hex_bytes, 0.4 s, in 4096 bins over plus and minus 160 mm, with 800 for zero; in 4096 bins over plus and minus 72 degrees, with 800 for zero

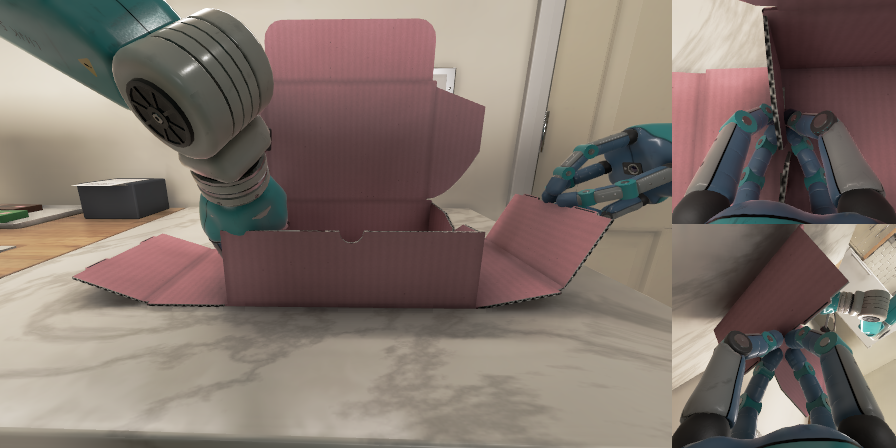R 247 52 308, -92 40 2, -40 -92 2, 8, tips 0 -11 123, 11 0 123, 0 11 123, -11 0 123. L -94 126 334, -4 77 64, 75 -40 53, 1, tips 0 7 123, 9 0 124, 0 -7 123, -8 0 123. Base. Head 6 15. Camera 145, 0 26 97, 100 0 0

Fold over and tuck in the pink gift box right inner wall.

801A589417EA8007FFEF9800800800800800800800800800800800800800800800800800800FFF800800800800800800800800800800800800800800800800800
